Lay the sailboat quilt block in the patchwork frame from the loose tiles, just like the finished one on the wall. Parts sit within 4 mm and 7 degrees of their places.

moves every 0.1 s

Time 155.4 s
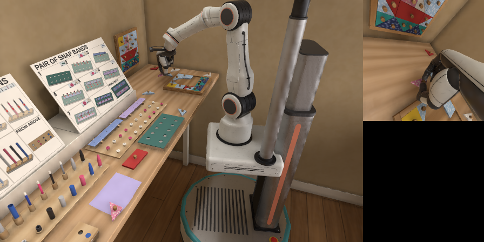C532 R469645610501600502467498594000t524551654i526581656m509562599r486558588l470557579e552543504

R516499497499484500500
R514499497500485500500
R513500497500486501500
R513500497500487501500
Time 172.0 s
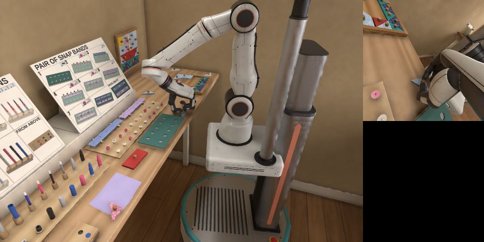C532 R502658522502600499596499528000t524551655i526581657m509562605r486558593l470555585e556541492

Rt501499500i500499500
Rt501501499i500499499m500500497r500500498l501501498
Rt500503499i500499499m500500496r500500496l501501497
Rt500503499m500500496r500500496l501500496
Rm500500496r500500496l500500497
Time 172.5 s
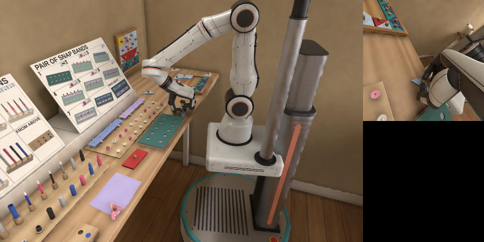C532 R502658522502600499596499528000t524551654i526581656m509562601r486557590l470556581e556541492

R501497500
R501491500l500501499
R501483502
R501476505
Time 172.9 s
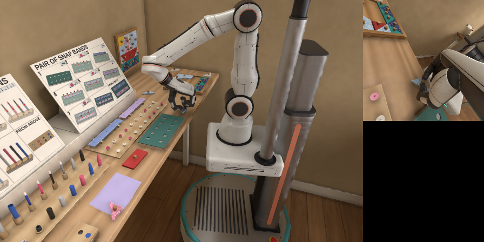C532 R503653522501600499596499528000t524551654i526581656m509562599r486558588l470557579e559541492

R504474513
R507477524501499500500
R510485536502498500500
R512493548502498500500
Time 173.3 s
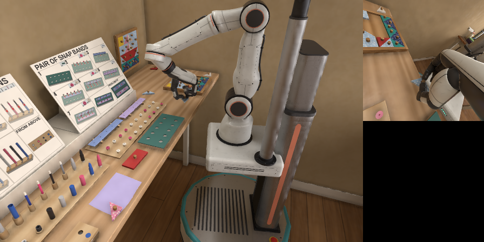C532 R506645534500600499595500530000t524551654i526581656m509562599r486558588l470557579e565541491

R514499557503498500500
R514501562503498500500
R515500563504498500500
R516499563504497500500
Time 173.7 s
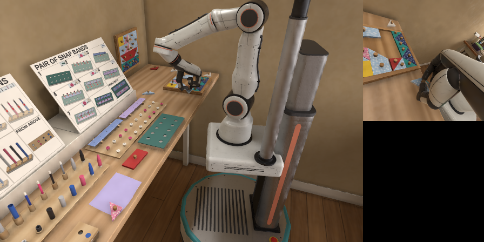C532 R512645561499600501595500533000t524551654i526581656m509562599r486558588l470557579e564541490

R517500562504497500500
R516500560505497500500
R516499560
R515498560504498500500
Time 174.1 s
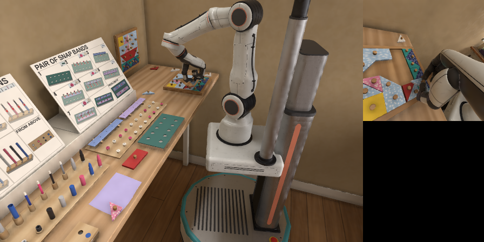C532 R518644587498600504593500536000t524551654i526581656m509562599r486558588l470557579e559541495

R515498560504497500500
R515498558505497500500
R515499554505498500500
R514500547504498501500
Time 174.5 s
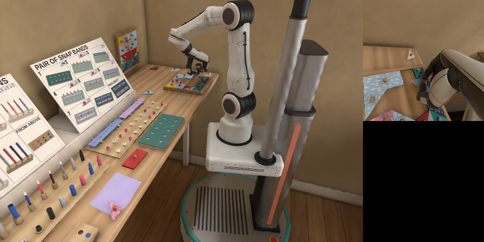C532 R524644611498600507592500539000t524551654i526581656m509562599r486558588l470557579e553543504

R511505536
R507511524503499500500
R504515514
R502514506
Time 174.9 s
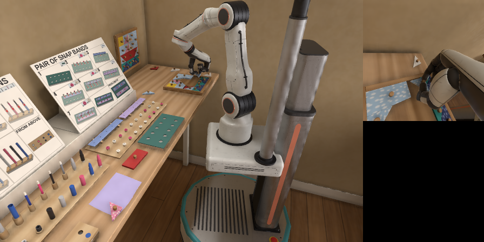C532 R527649621497600508591499541000t524551654i526581656m509562599r486558588l470557579e550544510

R501510502
hold
R500500499
hold
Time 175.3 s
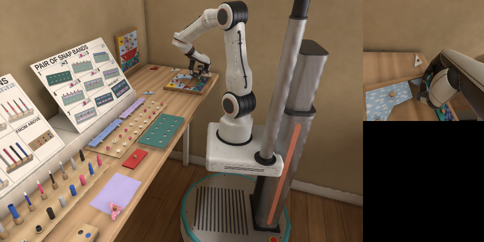C532 R527651621497600509591499541000t524551654i526581656m509562599r486558588l470557579e550544511

hold
R500501501
R501503502
R501504502
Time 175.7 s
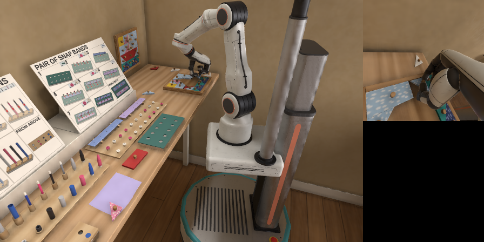C532 R527652622497600509591499541000t524551654i526581656m509562599r486558588l470557579e549545512

R501505501
R503504501
R506502502499500500500
R505501502497500498500
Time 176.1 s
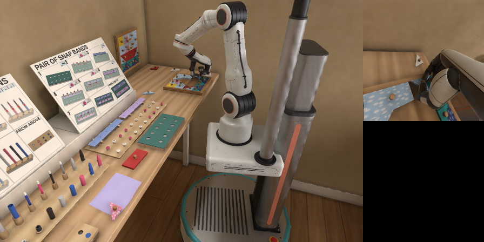C532 R529653623497600508591499541000t524551654i526580656m509562599r486558588l470557579e549545513

R501501502494500497500
R499503502493500497500m500500499r499501499
R500504502494500497500
hold
